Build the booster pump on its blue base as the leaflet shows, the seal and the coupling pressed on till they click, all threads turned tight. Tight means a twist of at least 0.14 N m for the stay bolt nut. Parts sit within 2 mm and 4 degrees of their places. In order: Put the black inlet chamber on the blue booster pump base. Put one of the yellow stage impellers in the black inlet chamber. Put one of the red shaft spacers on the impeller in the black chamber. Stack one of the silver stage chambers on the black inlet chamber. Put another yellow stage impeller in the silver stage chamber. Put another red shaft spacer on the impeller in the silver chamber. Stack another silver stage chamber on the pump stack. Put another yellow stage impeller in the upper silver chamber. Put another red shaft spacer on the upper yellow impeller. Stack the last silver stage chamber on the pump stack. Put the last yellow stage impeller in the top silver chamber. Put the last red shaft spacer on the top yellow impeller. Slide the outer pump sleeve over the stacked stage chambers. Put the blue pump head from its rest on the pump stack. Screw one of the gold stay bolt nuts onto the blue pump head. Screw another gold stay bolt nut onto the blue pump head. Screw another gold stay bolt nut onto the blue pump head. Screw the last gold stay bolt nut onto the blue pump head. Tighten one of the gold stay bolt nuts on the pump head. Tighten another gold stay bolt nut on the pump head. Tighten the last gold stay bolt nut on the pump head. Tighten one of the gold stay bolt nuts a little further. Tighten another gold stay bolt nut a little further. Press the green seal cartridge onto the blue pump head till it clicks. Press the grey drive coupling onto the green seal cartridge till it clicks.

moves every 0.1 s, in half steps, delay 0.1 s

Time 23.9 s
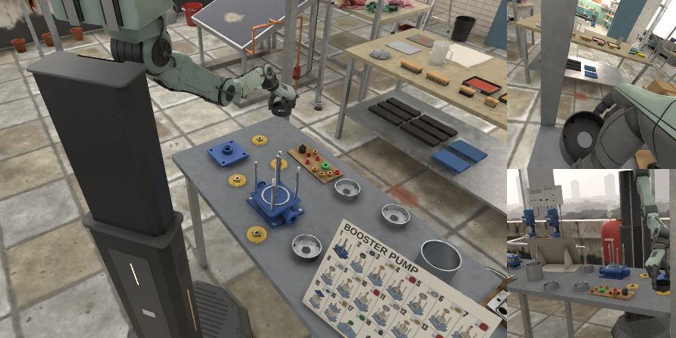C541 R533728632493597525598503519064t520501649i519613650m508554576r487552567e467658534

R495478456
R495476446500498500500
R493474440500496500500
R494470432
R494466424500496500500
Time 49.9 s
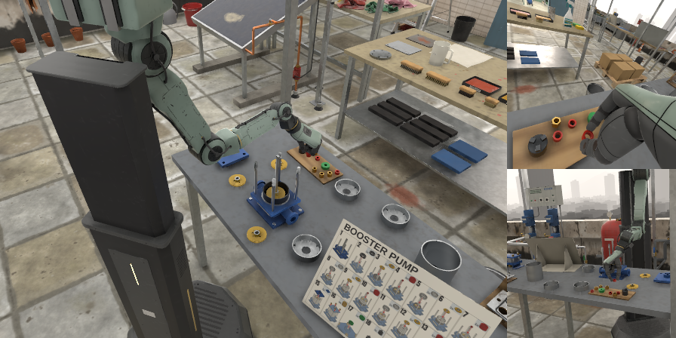C541 R557734560503597526598503478006t520538649i521573650m508553579r486550570e458684492

R476416456500476502500r500500499
R468420447500476500500
R463428440500478500500m500501499
R460436435500480502500
R458444429498482502500
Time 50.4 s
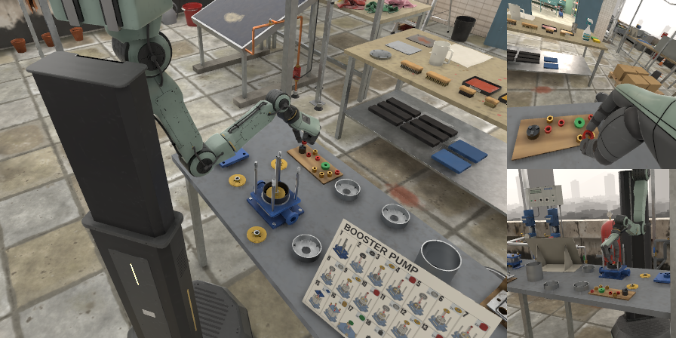C541 R548713545498596527600503499006t520538648i521573650m508554578r486550570e451688482

R456448426498482502500
R455452424500482502500
R453456422500484502500
R453458422498486500500
R452460420498486500500
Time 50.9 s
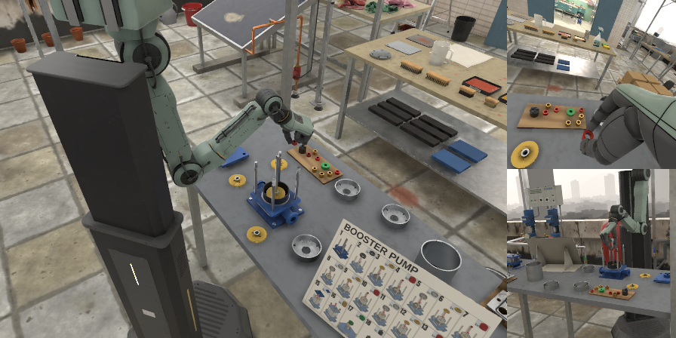C541 R535699524494596526599502514006t520538648i521573650m508554578r486550570e441690473

R452460420498486502500
R453462422498486502500
R453466422498482502500
R455470424500476502500
R468486443500476502500
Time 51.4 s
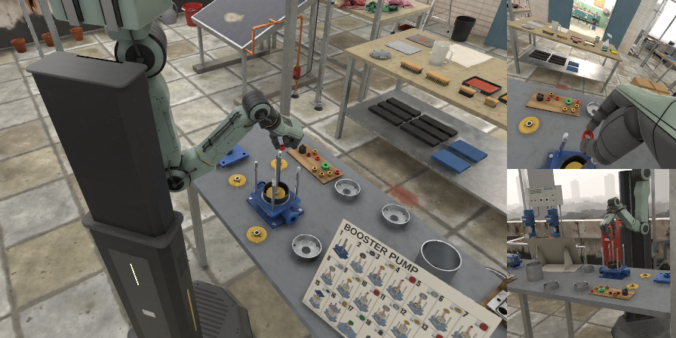C541 R521689501490596525595502532006t520538648i521573650m508554578r486550569e435691469

R484504471498482502500
R494510491498490502500t500506499i501494499
Rt500504499i501496499m500499501r500500501
Rm500499502r500500502
Rm500499503
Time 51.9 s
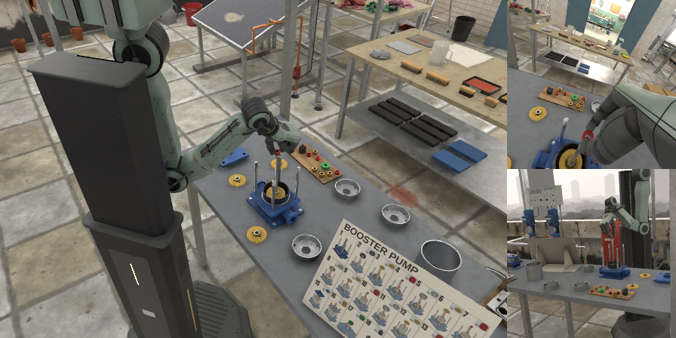C541 R519690498487596523592503538006t520538648i521573650m509553579r486550570e435691469

Rt500505499i500496499r500499502
Rm500500502
R502502500
R504510499498498500500
R504516499
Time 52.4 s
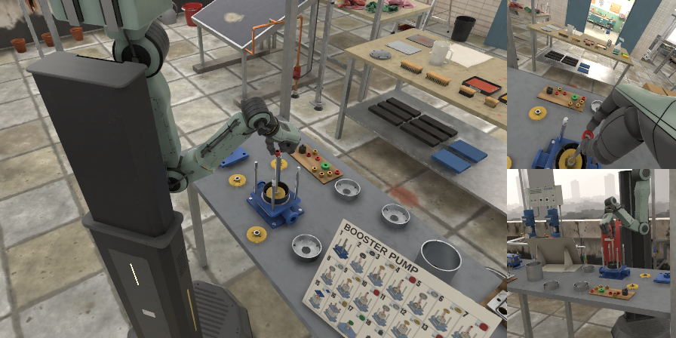C541 R520691498487597523592504539006t519538649i521574650m509553581r487549572e435691469

R502518500
R502520500
R500532500
R500550500
R500574500
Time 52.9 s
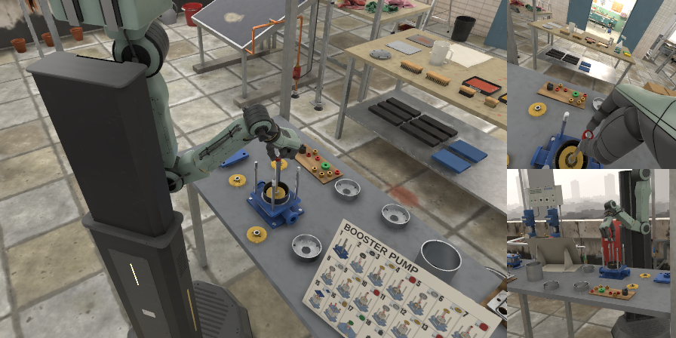C541 R520700498486597522592504539006t519538649i521574650m509553582r487549572e430691469

R500592498
R500600498
R500596500i501495499
R500588500t501506499i501494499
R500574498t501507498m500500499r500501499
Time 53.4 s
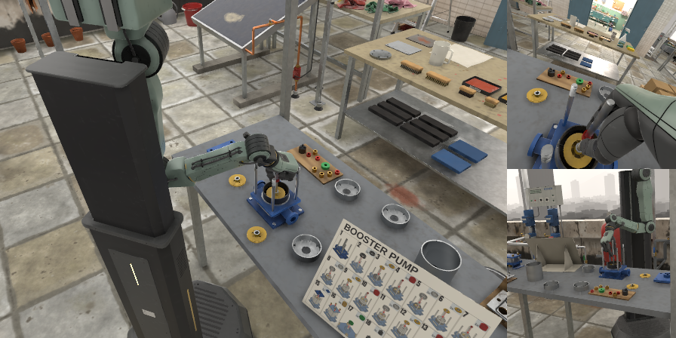C541 R520726498486596522592504539006t519538649i521574651m509553582r487549572e418690469

R500548498i501493498m500500498
R500526500t500505499i501495499m500500499
R500512500t499501500i500499500m500500501r500499500
R500506500t500499500i500501500r500499501
Rt500499500
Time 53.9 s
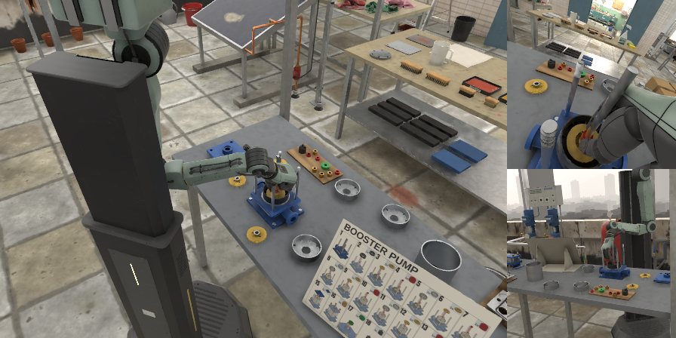C541 R520733498487597522592504539007t520537649i521574651m509553581r487550572e416690469

R500502500t500499500i500501500
Rt500499500i500501500
Rt499496500i499504500
Rt500495500i499506499m500500503r500499503
Rt500497500i499504499r500499505
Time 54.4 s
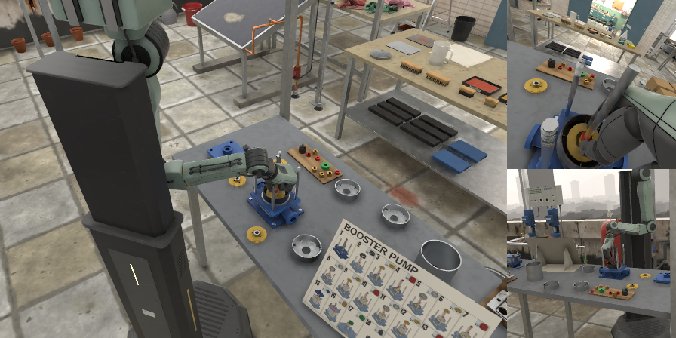C541 R520734498487597522592504539013t519534649i521578651m509553582r487549573e416690469

Rr500499505
R500496500m499500503r500500504
R500472500
R500442500t500499500i500501500m499500503r500500502
R500416500t500495500i499505500m500500503
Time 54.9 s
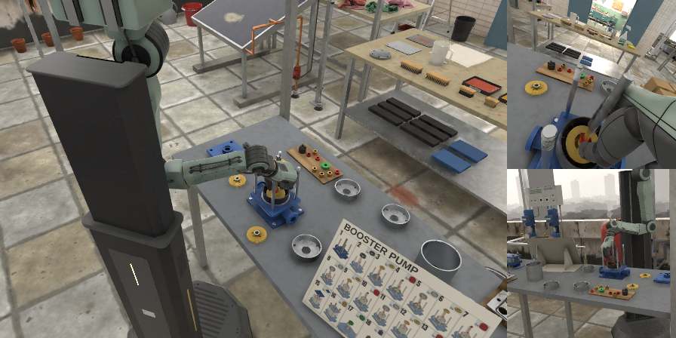C541 R520727498487597522592503539015t519532649i520580650m508553587r487548579e417690469

R500402500t500492500i499508500
R500396500t500489500i499510500m500500502
R502396498t500489500i500511500
R510408479500510502500t500488500i500511500
R518428457500522502500t500489500i500511500
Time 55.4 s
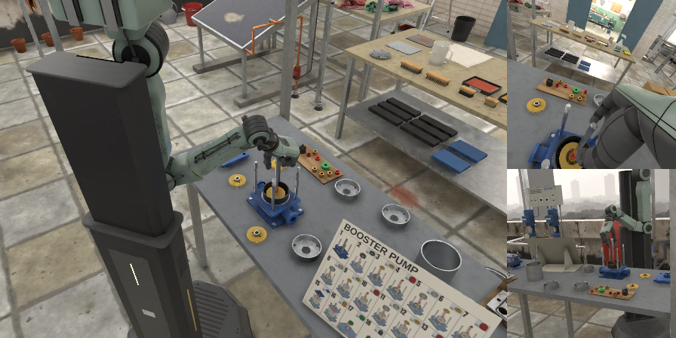C541 R521700496488597523593503536036t519518649i520595650m508553590r487548580e429691469

R526464431500524500500t500488500i500511500
R535500413500522500500t500489500i500511500
R539524406500518500500t500488500i500511500
R539536406498516500500t500489500i500511500
R538542408498514500500t500489500i500511500
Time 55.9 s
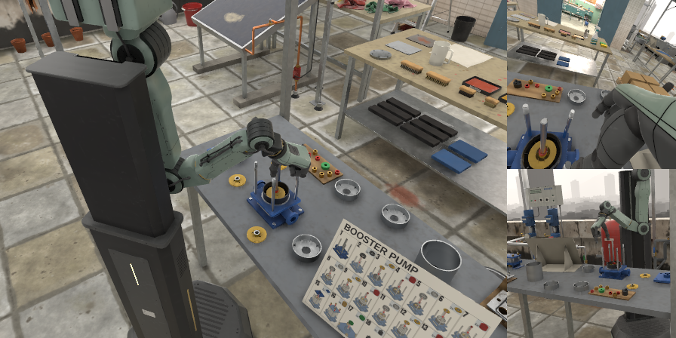C541 R531701471493596525599503515066t519498649i519615650m508553590r487548580e435691467

R538546410498514500500t500491500i500508500
R535552413498516498500
R534558417498516498500
R531566424498518498500
R528576431498520498500
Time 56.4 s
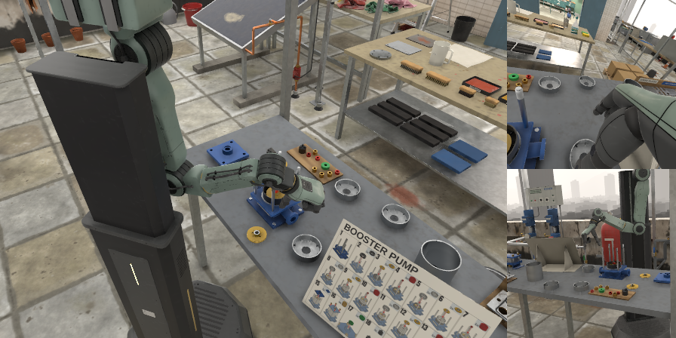C541 R541716448497596526600503500075t519491649i520619650m508553590r487548580e439691464

R521586444498520498500
R516592458498520498500
R509584474498518498500
R501566487498514498500
R499538496498508498500
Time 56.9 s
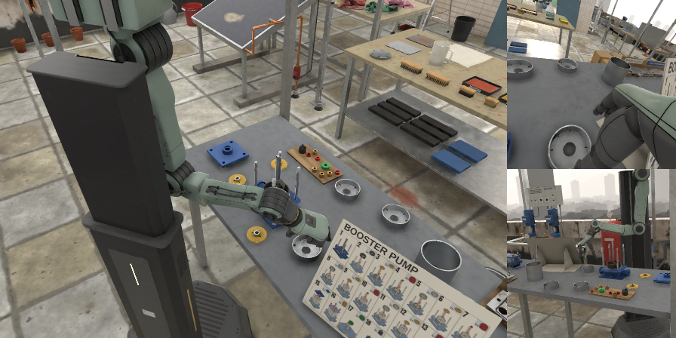C541 R544737440501596526599503485075t519491649i520619650m508553590r487548580e437691465

R500514500
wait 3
Ri500503499
Rt500499500i500504499
Rt500497499i500505498
Rt500496499i500506498
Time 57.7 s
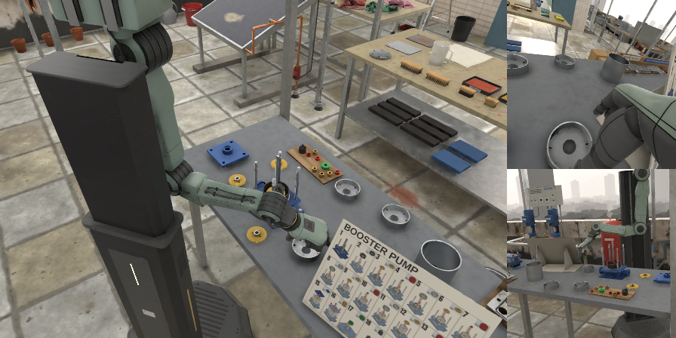C541 R544738440502597525599502484077t519490648i520621650m508553590r487548580e437691465

hold
hold
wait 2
R501518514t501501500i500499500
R501536526i500498501
R501548526t500502501i500501500
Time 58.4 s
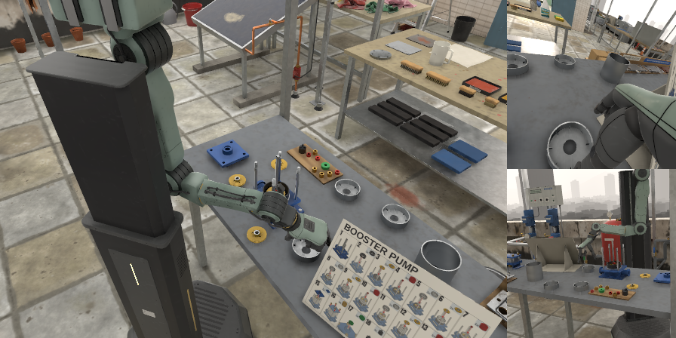C541 R544741442501597526599503484079t519488648i520620650m508553590r487548580e435691466

R502550518
R500542510502502500500
R499532504
R500524500500500500500
R500516500
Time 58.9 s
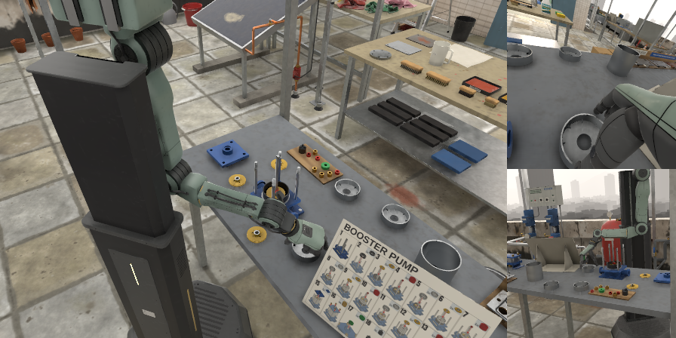C541 R544752445501596526599503484078t519490648i520621650m508553590r487548580e435691467

R500508500
hold
hold
Rt500504500i500499500
Rt500507500i500495500
Rt500510500i500492500
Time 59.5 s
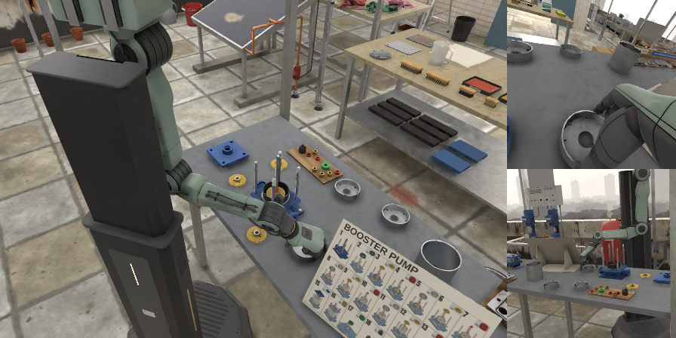C541 R544754445501597526599503484075t519492649i520619650m508553590r487548580e435691467

Rt500506500i500501499
Ri500503499
Rt500510502i500497502m500500497r500501498
Rt500517502i500486503m500500496r500500496
Rt501519502i501483503
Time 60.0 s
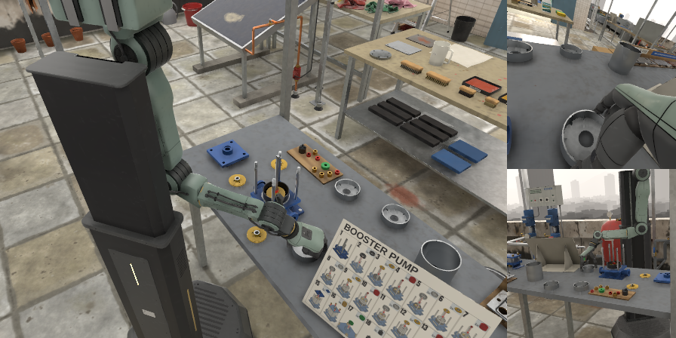C541 R544753445501597526599503484065t519501649i520616651m508553588r487549579e435691467

Rt501519500i501483502m500500496r500500496
Rm500500496r500500497
Rr500500497
Rm500500496r500501497
Rm500500496r500501497
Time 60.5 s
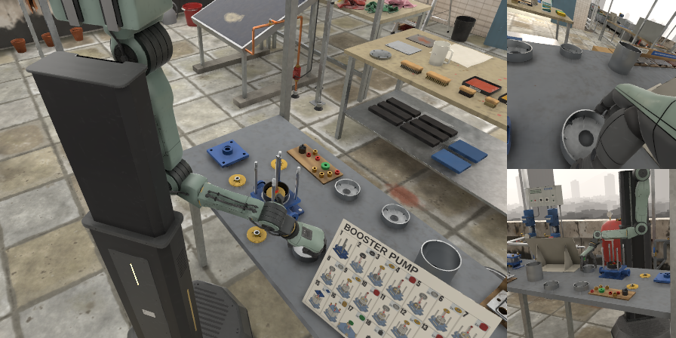C541 R544754445501597526599503484063t520502649i520614651m508553582r487549573e435691467

hold
Rt500518501m500500497r500501497
R500494500
R500470500m500501498r500501498
R500438500500496500500t501518501m500501498r500501498
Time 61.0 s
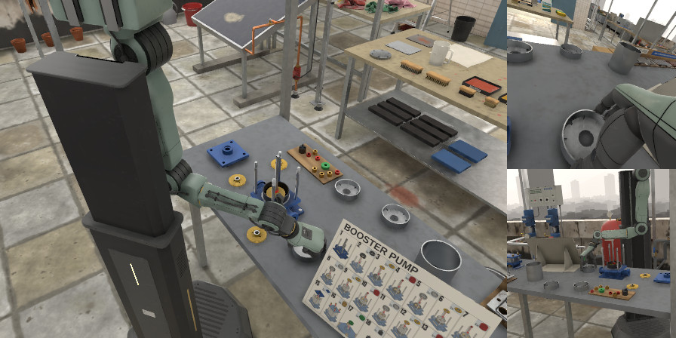C541 R544751445501597526599503484063t519502649i520614651m508553577r486550569e435691467

R497412505500490500500
R496398511500486500500
R492398522500484500500
R486402532502482500500
R482406541502482502500
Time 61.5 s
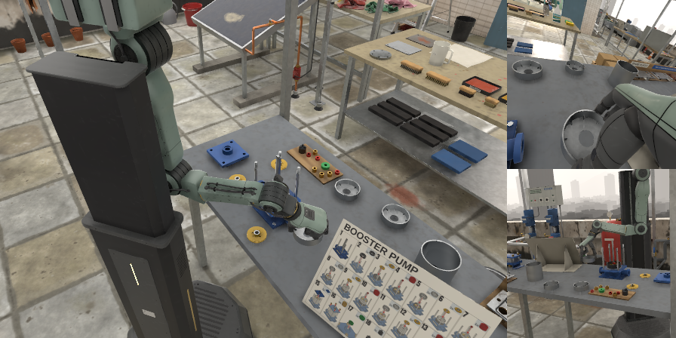C541 R543728449499597525600502495063t519502649i520614651m508554576r486551567e436691466

R477408548500484502500
R475414556502484502500
R472418561502484502500
R471422565502484502500
R469426568502486502500
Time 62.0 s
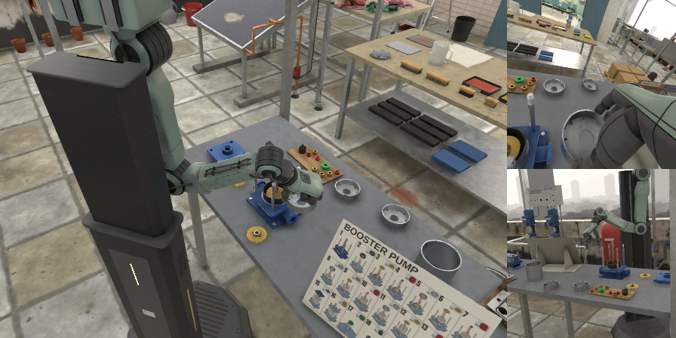C541 R536704463495597525600503509063t519502649i520614651m508554576r486551567e438691466

R466432573502488502500
R465434575502488500500t503518500i500484502r500501500
R465436577502486500500
R464442579502484502500
R462458582500480502500
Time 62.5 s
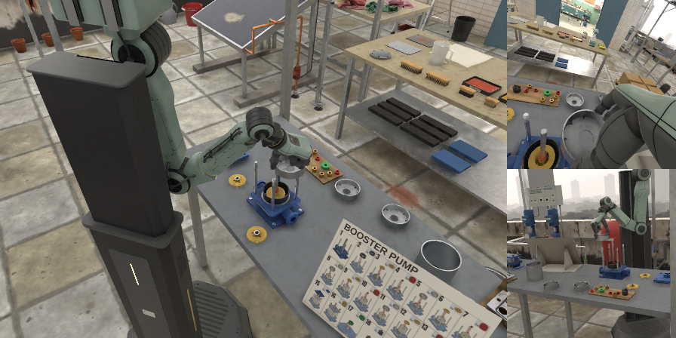C541 R525685486492597524597502523063t521502649i519614651m508554576r486552567e441691467

R466476579500476502500
R477506554502478502500t500518501
R489528525502484502500
R495524507
hold
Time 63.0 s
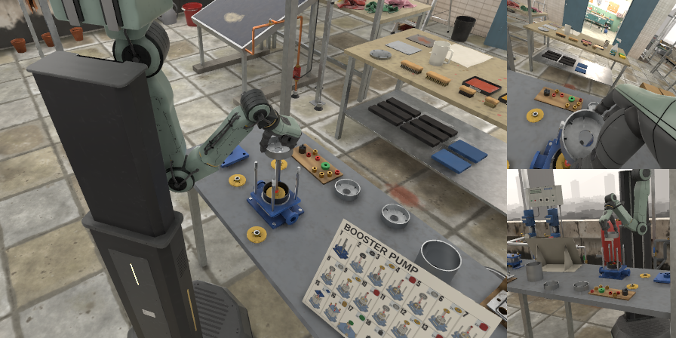C541 R520686498488597522592503538063t520502649i519614651m508554576r486552567e439691469

R500500498502498500500
hold
hold
R500510502
R498526502
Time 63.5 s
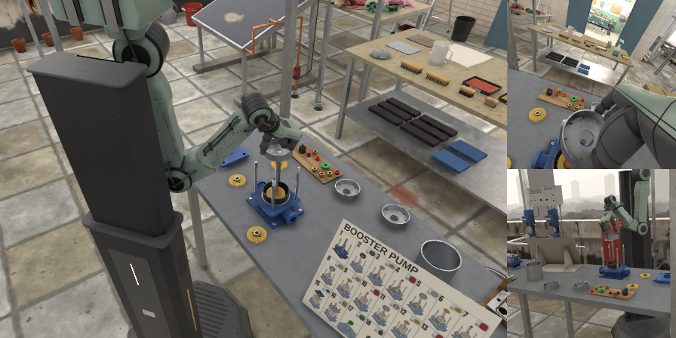C541 R520687498488597523592503539063t520502649i519614651m508554576r486552567e437691469

R498550500
R498570500
R498584500500502500500
R500592500
R500594500
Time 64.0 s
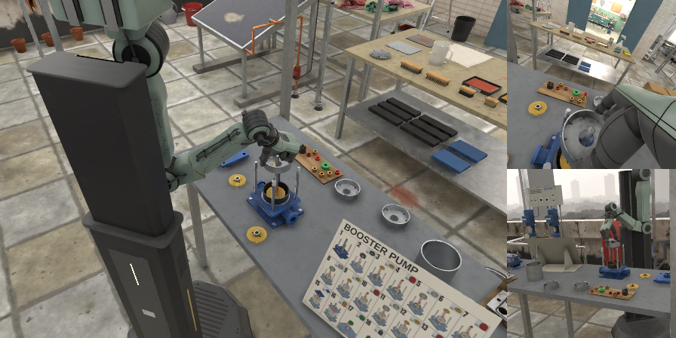C541 R519705498487596523592503538063t520502649i519614651m508554576r486552567e424691469

R500592498
R500584498
R498570500
R498548500
R500528500t500514501i501488502
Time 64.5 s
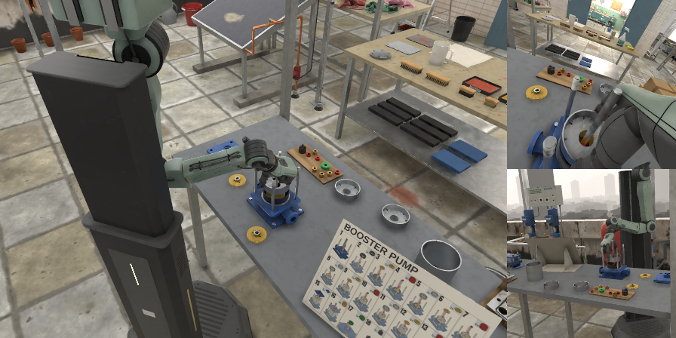C541 R519728498487596523592504538063t520502649i519614651m508554576r486552567e416690469

R500510500t500505501i500496501
R500502500t500499500i500501500
hold
Rt500499500
Ri500499500
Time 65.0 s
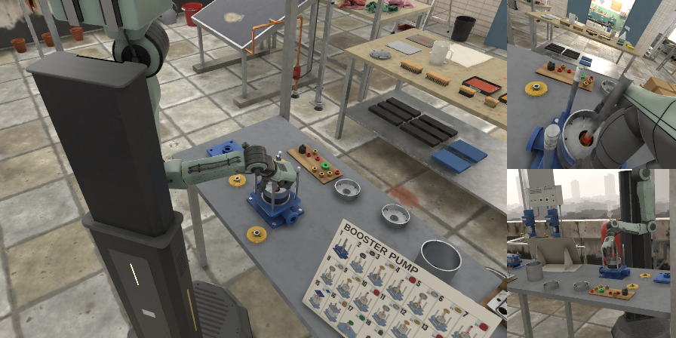C541 R520731498487597523592503538068t519499649i519617651m508554576r486552567e416690469

Rt500497500i500502500
Rt500492500i500506499m500499504r500498503
Rt500491499i500508498m500499507r500497507
Rm500500507r500497508
Ri500501500m500500507r500498508
Rm500500507r500499506
Ri500498501r500500504
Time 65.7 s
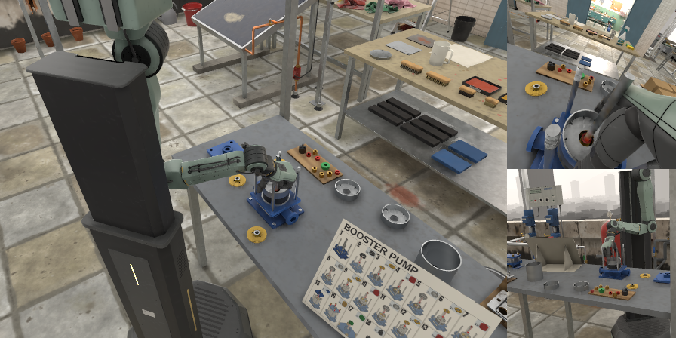C541 R519731498487597523592503538079t519490648i519624649m508553585r487548577e416690469

Rm500500503
Rm500500502
R500494500m500500501
R500468500
R500438500t500503500i500499500
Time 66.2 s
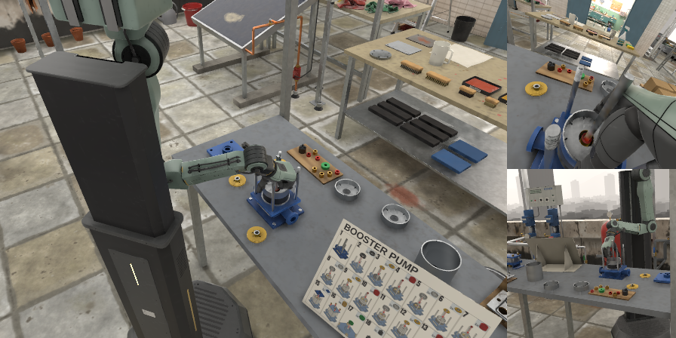C541 R519730498487596523592503538078t519490648i519620650m508553590r487548579e416690469

R500414500t500507500i500496500
R500400500t500510500i500494500
R500394500t500510500i500494499
R501398506t500511500
R507422535t500511500
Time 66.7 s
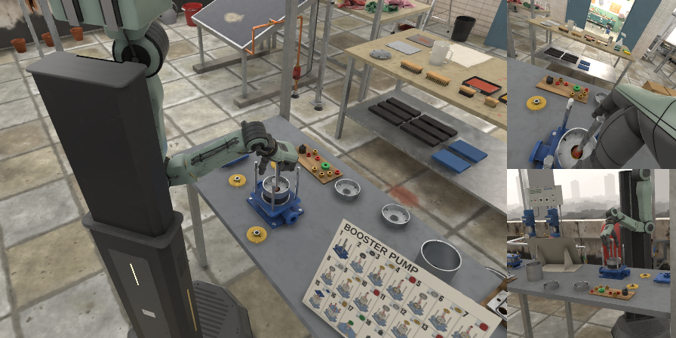C541 R519704498488597523593502538061t519501649i519609652m508553590r487548579e427691469

R513454569500500500500t500510497i500498499
R515490591t501510490i500494500
R517518599502502500500t502511484i500490496
R515536599t502508485i500489491
R514542595t501506489i501490486
